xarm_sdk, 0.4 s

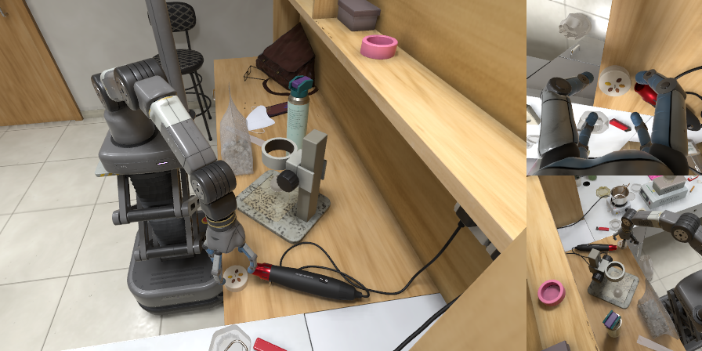R 493 279 69, 17 5 -98, 49 86 13, 78, tips 0 -45 123, 46 0 123, 0 46 123, -46 0 123. Camera 860 313 674, -73 9 -68, 14 99 -2
arm.set_servo_cartesian([492.8, 279.0, 68.7, 172.6, 6.9, 149.5])
arm.set_gripper_position(526)
arm.move_thumb(0.0, -45.3, 123.2)
arm.move_index(46.1, 0.0, 123.1)
arm.move_middle(0.0, 46.1, 123.1)
arm.move_ring(-46.1, 0.0, 123.1)

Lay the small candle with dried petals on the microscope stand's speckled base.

arm.set_servo_cartesian([498.6, 282.2, 27.6, 172.6, 6.9, 149.5])
arm.set_gripper_position(445)
arm.move_thumb(0.0, -44.4, 122.8)
arm.move_index(44.7, 0.0, 122.8)
arm.move_middle(0.0, 43.7, 122.8)
arm.move_ring(-43.7, 0.0, 122.8)
